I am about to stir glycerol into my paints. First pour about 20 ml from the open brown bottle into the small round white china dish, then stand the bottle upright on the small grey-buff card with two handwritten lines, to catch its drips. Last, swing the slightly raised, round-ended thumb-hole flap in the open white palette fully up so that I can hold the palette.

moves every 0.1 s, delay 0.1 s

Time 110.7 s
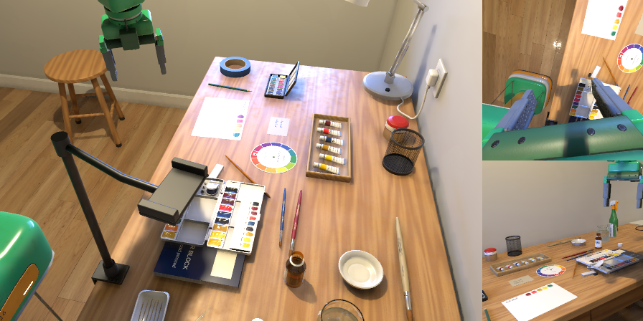C541 R445606448501599512597496523094e406500400

hold
R501501498500498499500
R504503496501495498500
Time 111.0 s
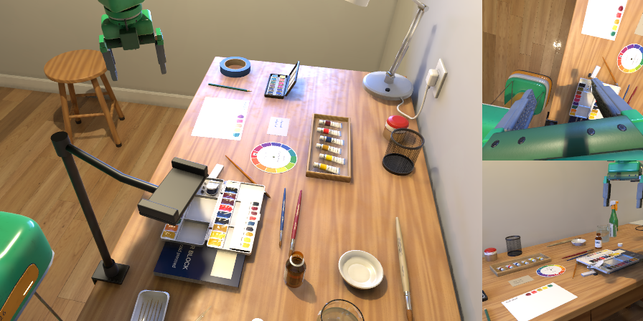C541 R445606448501599511597496523094e406500400

R508505493501489496500
R512508490502483494500
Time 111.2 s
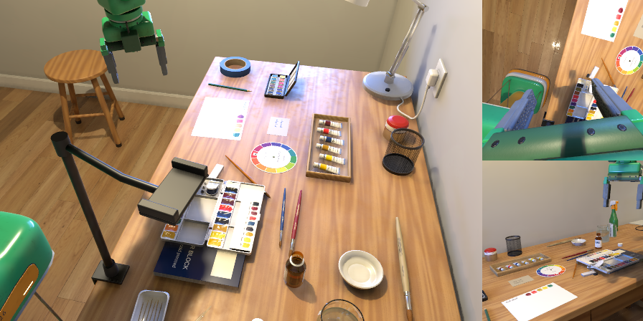C541 R446607447503599512596494528094e406500399

R518511486503477491500
R522513481503472487500
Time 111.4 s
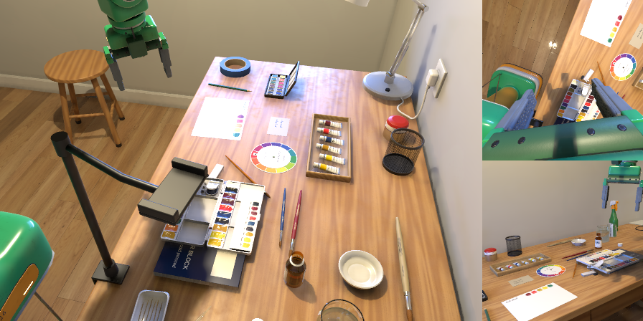C541 R449609444506599515590489542094e408501397

R524515478501468484500
R525515477499466482500
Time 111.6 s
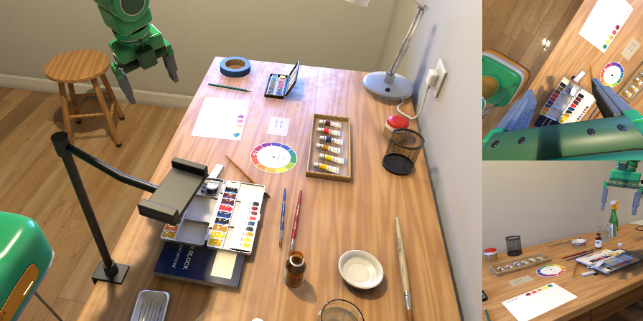C541 R454612440512598518577479560094e411502391

R526516476497466482500
R527516475495466483500
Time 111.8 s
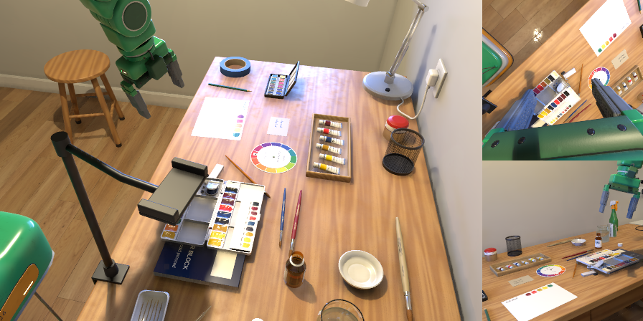C541 R459616435519596521556472578094e414503386

R526517475492465485500
R526518474489464487500
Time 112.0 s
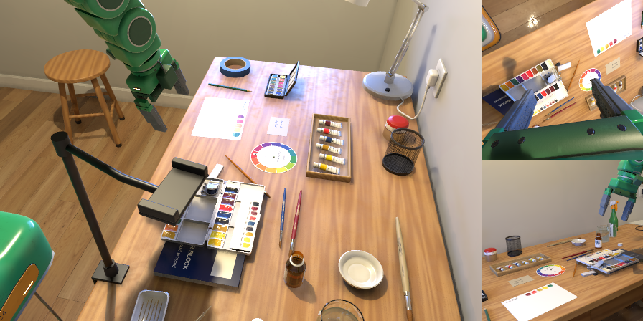C541 R465620430525594523531470590094e417506382

R526519473487464488500
R527518473487465489500e525513483
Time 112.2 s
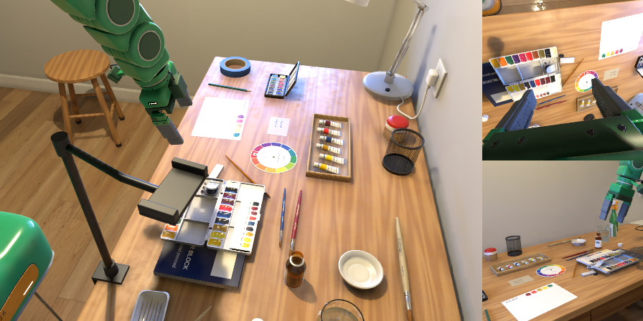C541 R470624424527594522503477597094e422508378

R526517474487466489500e524513484
R526517474485466489500
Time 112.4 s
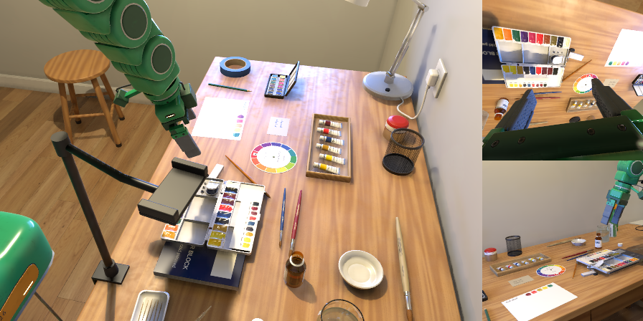C541 R476628418528594520476487596094e428511374

R525517473482468489500
R524517473479470490500
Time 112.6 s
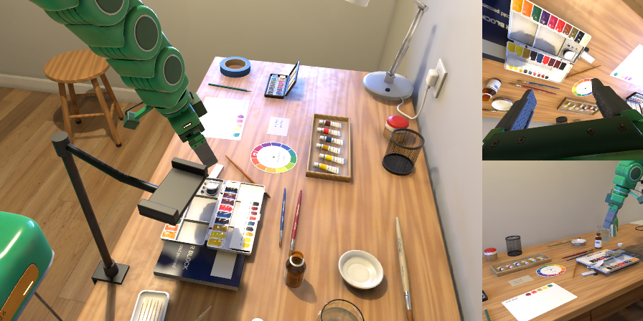C541 R482632413531593517452500588094e432514372

R524516474475472490500
R523515474473474490500
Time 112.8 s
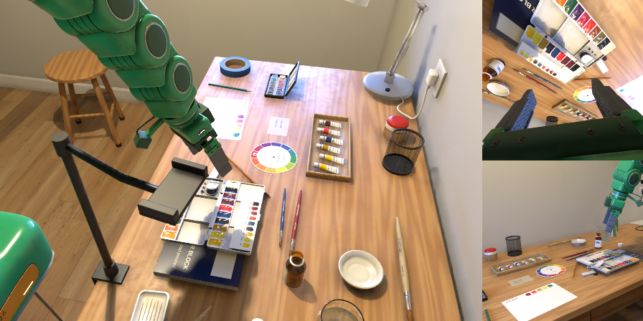C541 R487635407535593509434517573094e435516373

R523514475471475491500
R522513475469476492500
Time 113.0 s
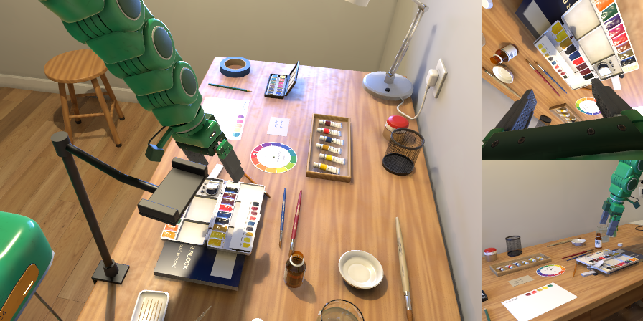C541 R492639402540592498423535554094e435519381

R522512475468477493500
R522511475467478495500
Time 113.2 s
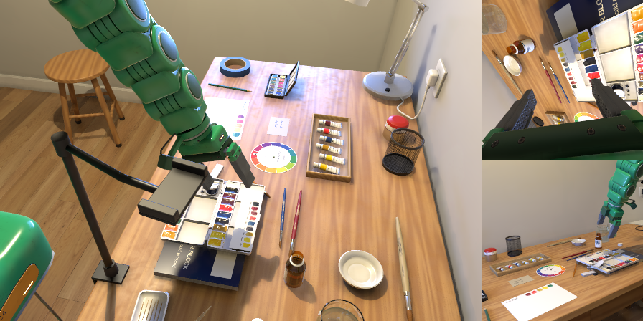C541 R496642397546588486418548530094e435523391

R521511476467480497500
R521512477467480499500e504536538
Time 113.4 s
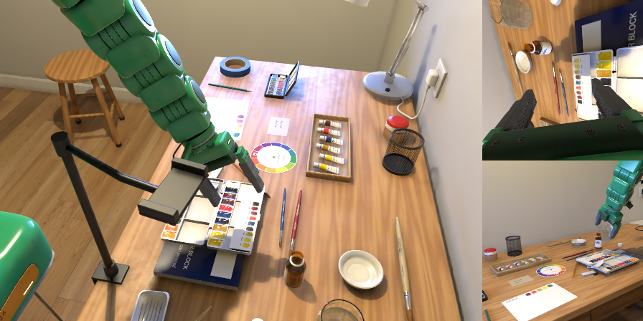C541 R501644391551582473416554504094e435528400

R522511476465481501500e508537533
R521512476465482503500e512540529
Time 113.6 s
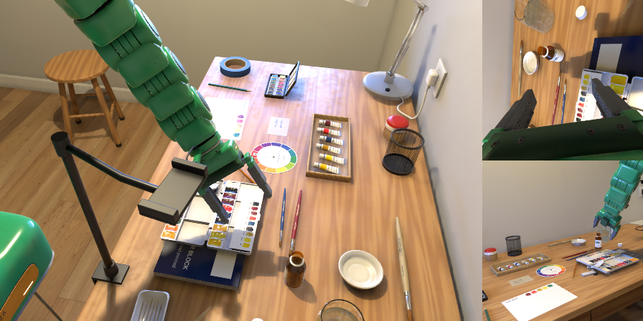C541 R506647386556574462417551478094e436536408

R521511476466482505500e514539523
R520512476468483507500e516538516
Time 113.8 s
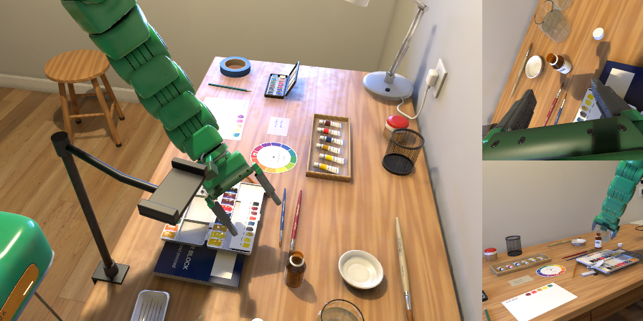C541 R510649381559565452420540455094e439543413

R519510478472486507500e517533511
R516509483477488507500e515527506
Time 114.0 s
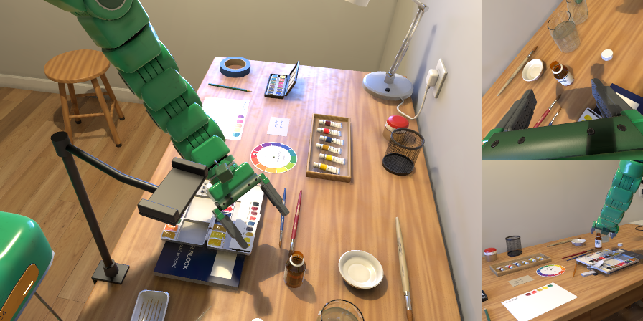C541 R515652376561558446424522439094e443551416

R512507488483491506500
R508504492489494505500
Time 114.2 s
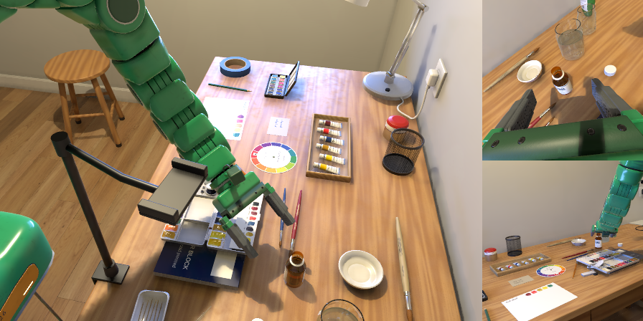C541 R518654372563553442429508430094e447557417

R505502496494497503500
hold
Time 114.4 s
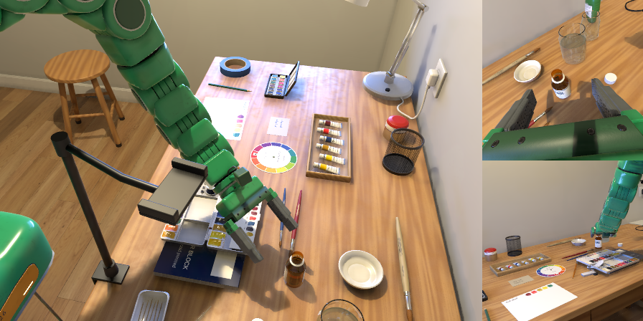C541 R519655371563551441431501427094e449559417

hold
R500500500500500499492
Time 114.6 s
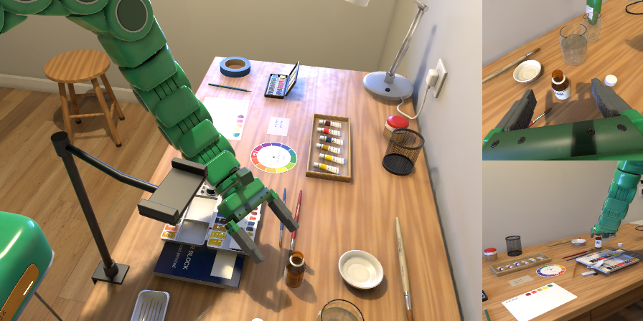C541 R520655371563550441432500427094e450560416

R502505498
R505510496500500500492
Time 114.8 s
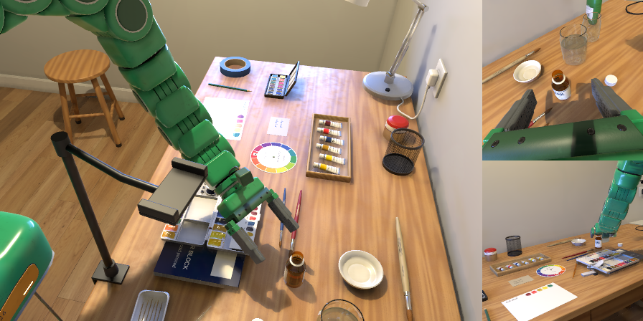C541 R520655371563550441432500427087e449560417

R510518493500500500492
R515525490
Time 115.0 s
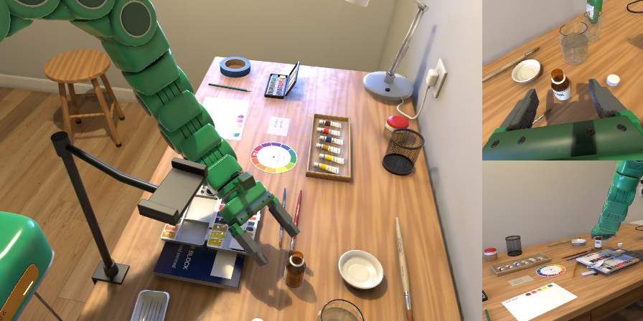C541 R521658370563550441431500427079e451562417

R517526488500499500492
R517522486
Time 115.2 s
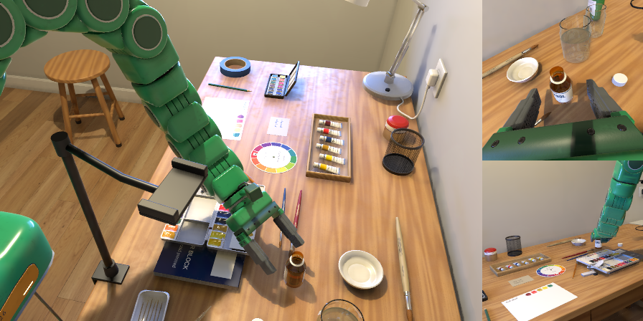C541 R525664367563550440431500427072e455567416

R516517487501500500492
R514513487501500500500
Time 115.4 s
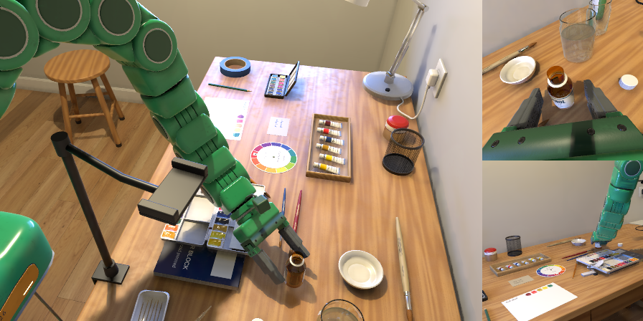C541 R528668364563550441432499427064e458572414

R511508490
R507504493
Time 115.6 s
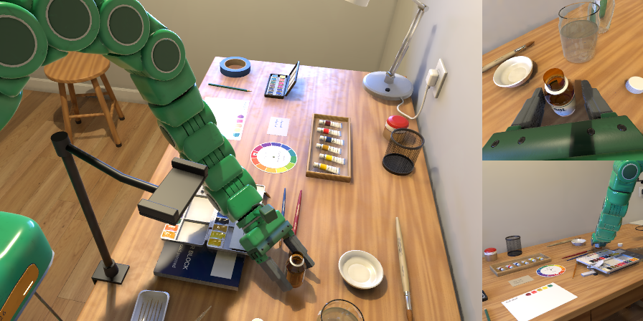C541 R531671362563550441431500427062e462575412

R504501497
R501500499
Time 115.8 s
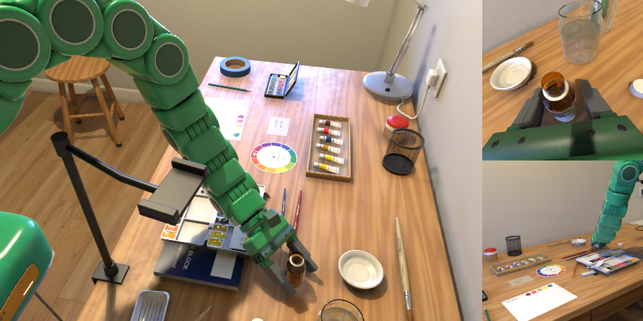C541 R533672361563550441432500427062e463576410

R500500500500500500497
R500500500500500500492
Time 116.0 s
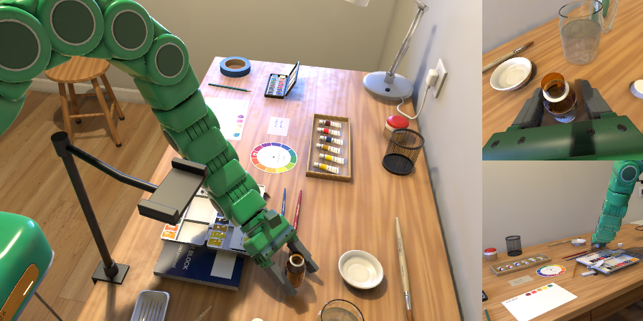C541 R533672361563550441432500427062e464577410

hold
hold
hold
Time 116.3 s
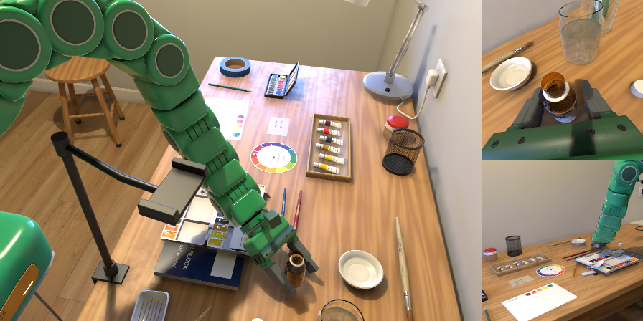C541 R533672361563550441432500427056e464577410

R500499500500500500492
hold
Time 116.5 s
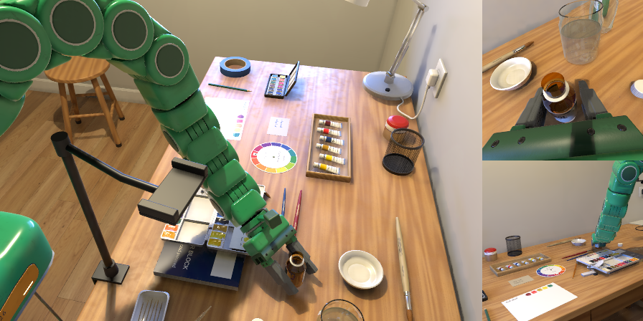C541 R533672361563550441432500427048e464577410

R500500500500500500492
hold
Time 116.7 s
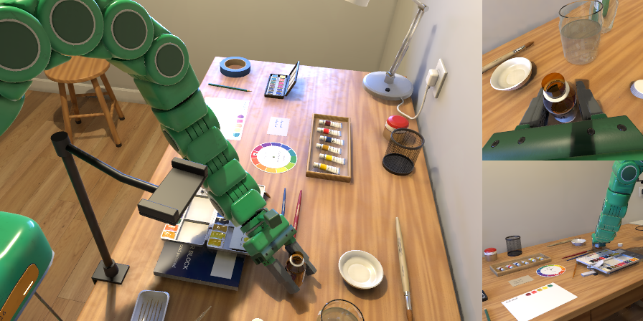C541 R533672361563550441432500427043e464577410

hold
hold
R500500500500500500492
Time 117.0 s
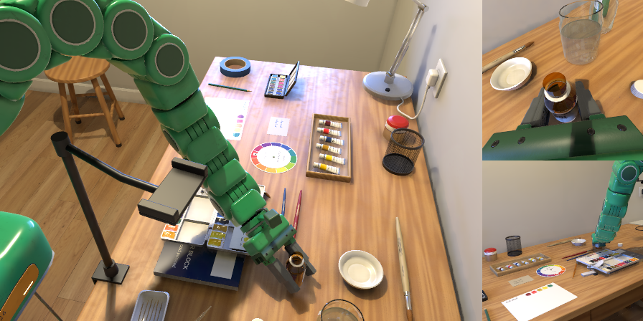C541 R533672361563550441432500427043e464577410

hold
hold
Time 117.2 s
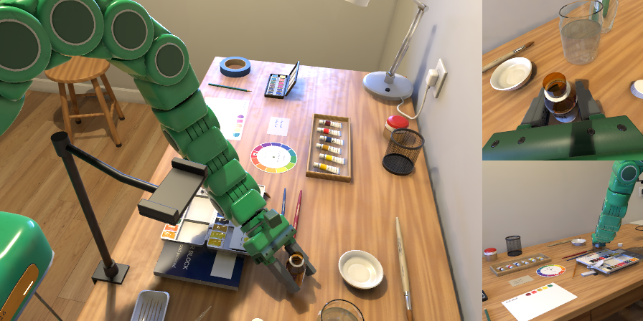C541 R533672361563550441432500427043e464577410

R500494500
R500487500
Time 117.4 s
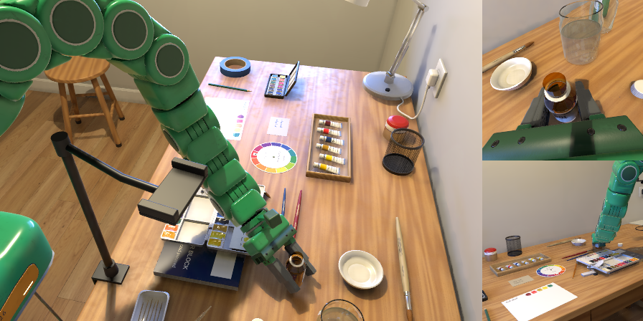C541 R533672361563550441432500427043e464577410

R500480500497497501500
R502477500494494503500
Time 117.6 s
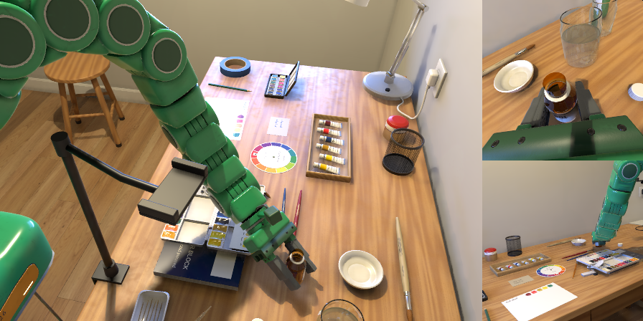C541 R533668361563550441432499427043e463574410

R508477498490491505500
R514479496488489506500e503488491
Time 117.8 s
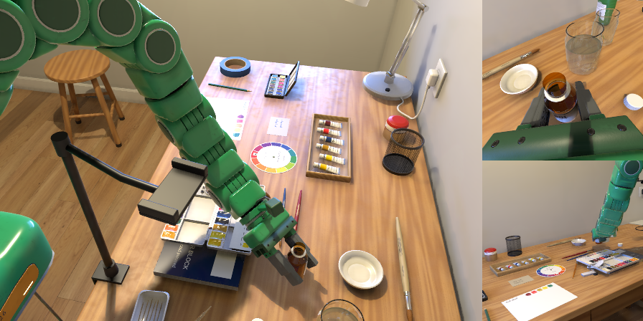C541 R533663361565549442437493423043e461571410

R520485494488488507500e507494488
R524491494488488507500e509500488
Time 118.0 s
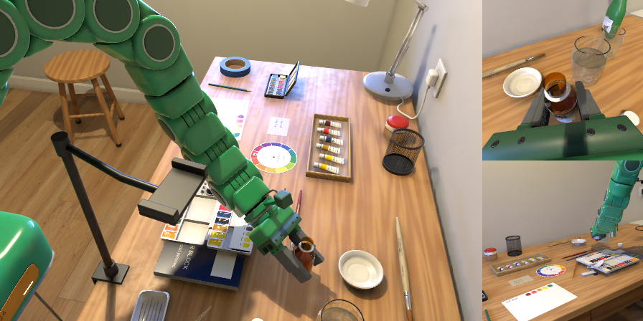C541 R537659360567547443444483419043e461568408

R527495493487487506500e511505488
R526498493487487506500e511508488
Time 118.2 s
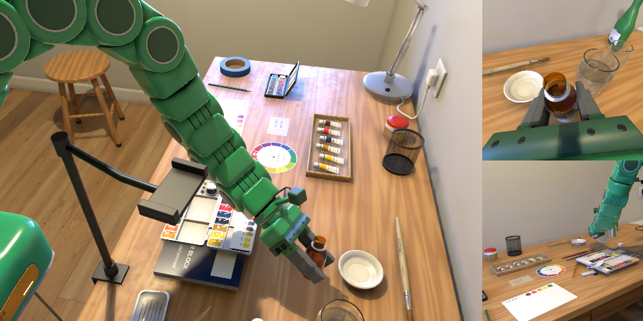C541 R542658358570546445452472417043e463568405

R525500492488488507500
R525502492488488507500
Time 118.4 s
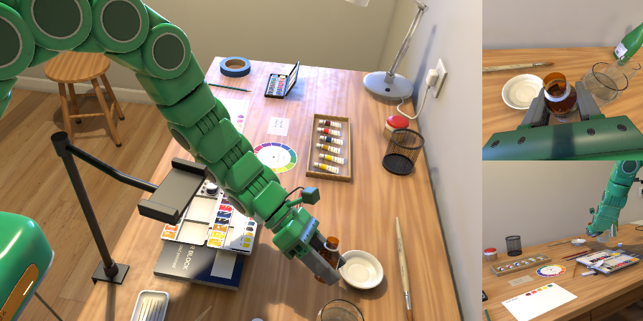C541 R548657357572544447461462416043e466569402

R526503492488487507500
R525504493488487506500
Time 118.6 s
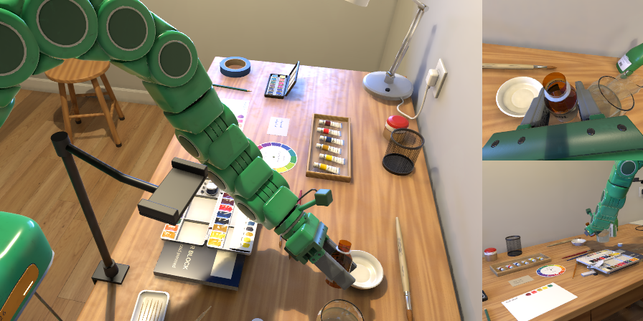C541 R554658355574543449471452417043e469571399

R522506494489488506500
R517507495491490505500
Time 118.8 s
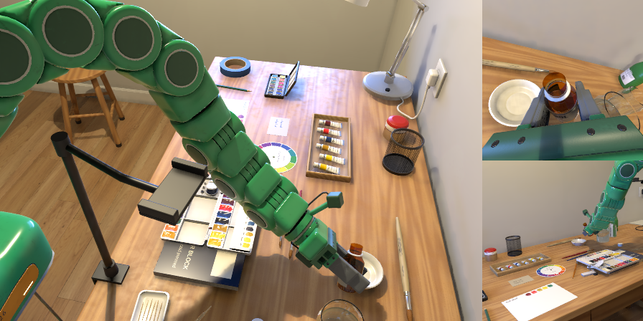C541 R559659353577542452481444420043e472573396

R512506497494493504500
R507504498496495502500
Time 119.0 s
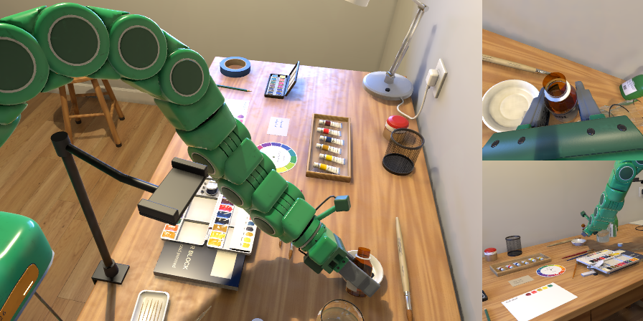C541 R562660353578542454488438422043e474575393

R504502499498497501500
R501500500
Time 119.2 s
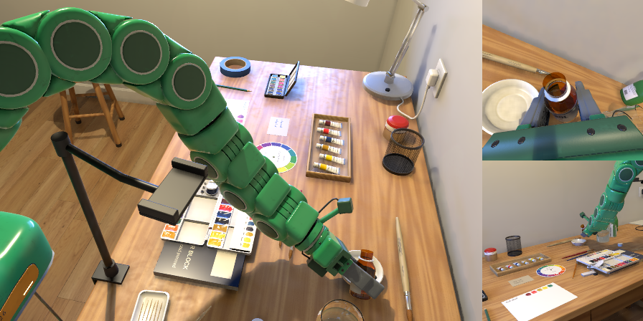C541 R564661352579542456491436424043e475576392

hold
hold
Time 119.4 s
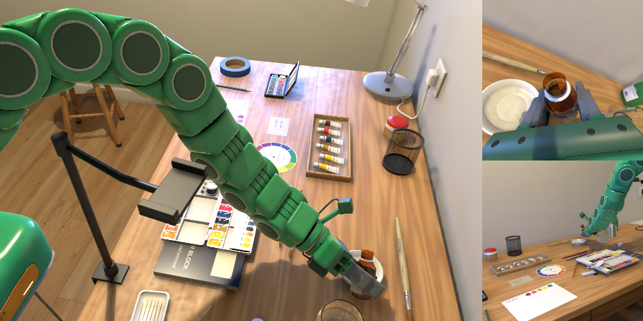C541 R564661352579542456492436424043e475576391

R503499499496498502500
R505499498492496504500
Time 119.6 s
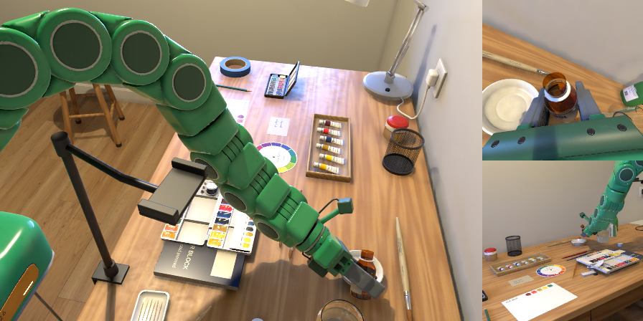C541 R564661352579542456492435424043e475576391

R504500498489494506500
R502501498487493508500
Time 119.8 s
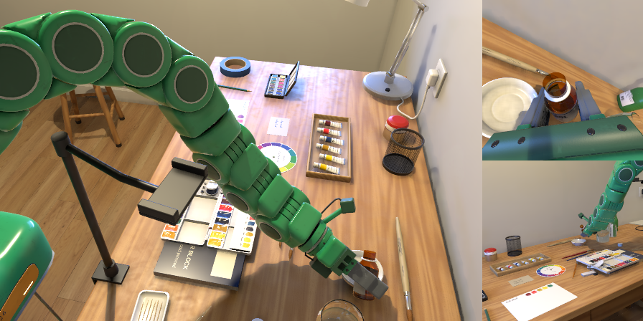C541 R565661352579542456497430429043e476576390

R501501498485492508500
R501500499485492508500
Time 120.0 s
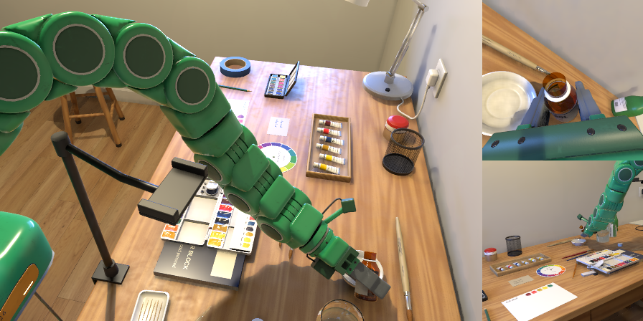C541 R565661351579542456506423437043e477576390

R502501500485492508500
R502502500485492509500
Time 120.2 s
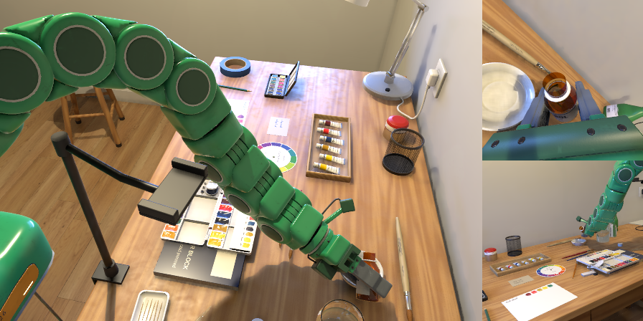C541 R566661351579542456514417446043e477576389

R502501500485492509500
R502500500485491509500
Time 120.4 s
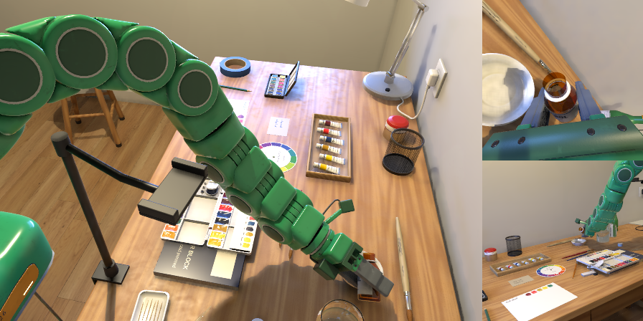C541 R566662351579542455523413457043e478577389

R503499500485491508500
R503498500485492508500
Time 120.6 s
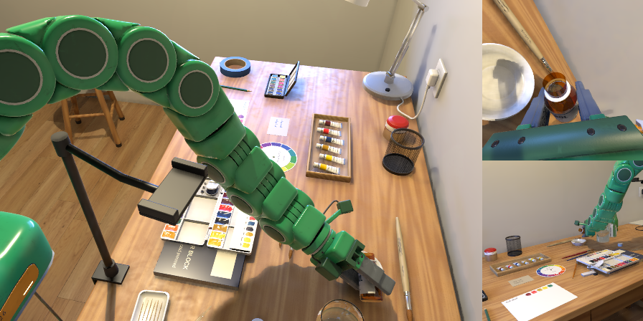C541 R567662351579542456531410469043e478577388

R503498500484492509500
R503500500484491509500
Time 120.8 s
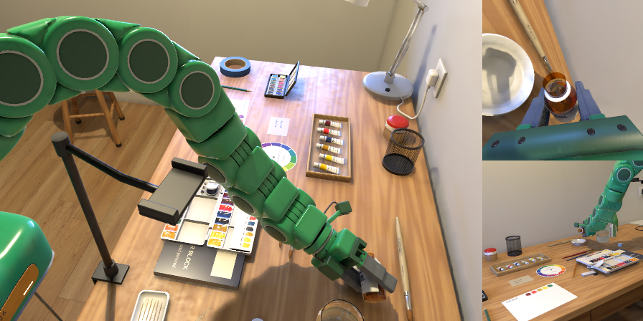C541 R568661351579542456538409481043e478576388

R503500501484491509500
R504499501484491509500
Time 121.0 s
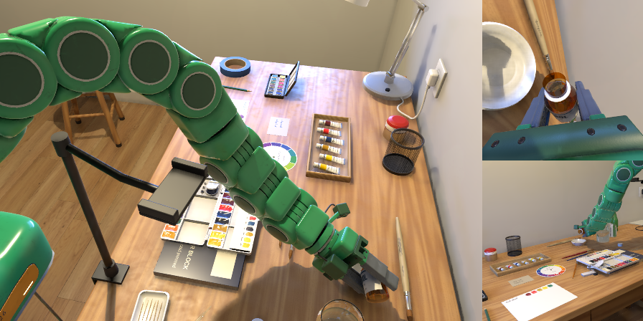C541 R568662351579542456545411495043e479576388

R504499501486492508500
R502500502489494506500
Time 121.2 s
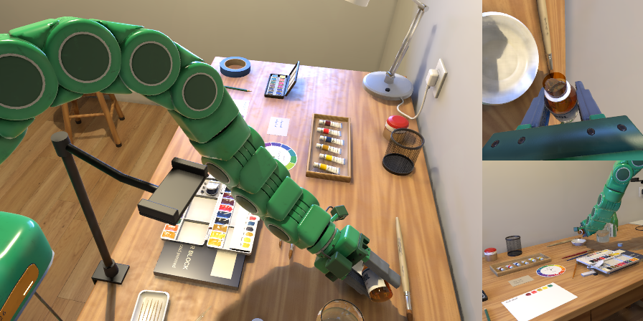C541 R569661351579542456551414509043e480576387

R501500502493497504500
R500500501497498502500
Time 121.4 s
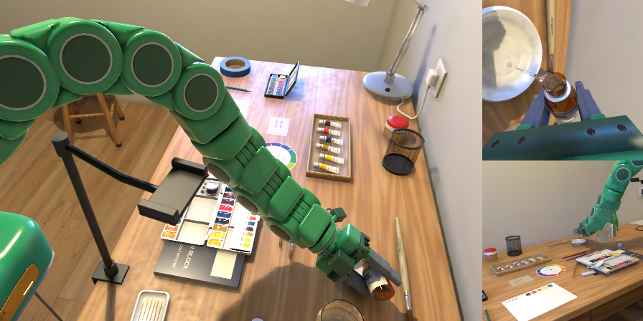C541 R570662352579542456554417517043e480576387

R500500500499499501500
R500500499499499501500
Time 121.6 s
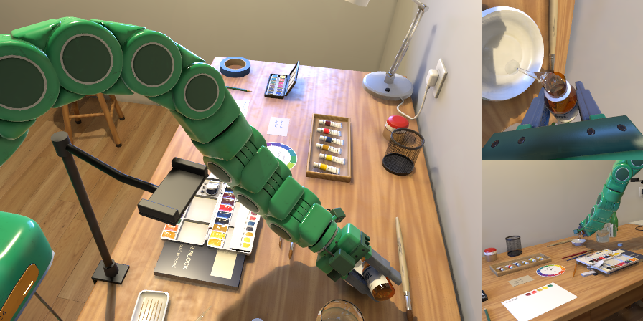C541 R570662352579543456554418519043e480576387

R500500500498499501500
R500499500
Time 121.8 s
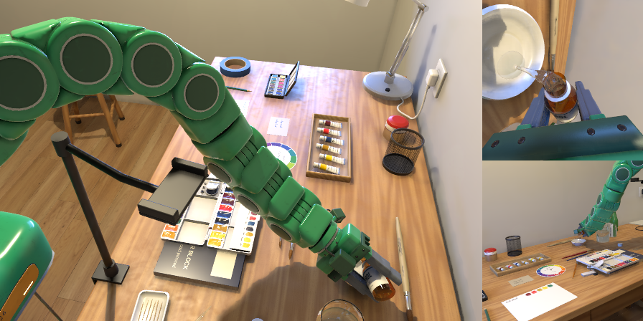C541 R570662352579543456555419520043e480576387

R500499500499500500500
R500500500499499501500
